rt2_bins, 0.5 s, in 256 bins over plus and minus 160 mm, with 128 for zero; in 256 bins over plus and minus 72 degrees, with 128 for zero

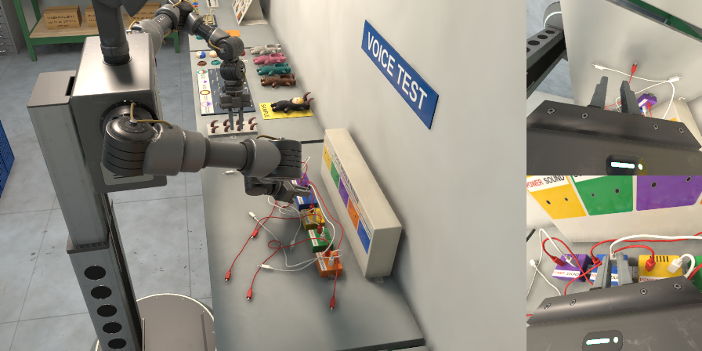R 571 55 73, 85 19 -49, 22 -98 0, 12. L 391 390 152, -2 -34 -94, 100 4 -3, 24. Base. Camera 180 -1137 1086, 16 78 -60, 98 -20 0

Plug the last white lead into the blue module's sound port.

0 128 128 111 128 128 128 255 128 128 128 128 128 128 200 128 128 128
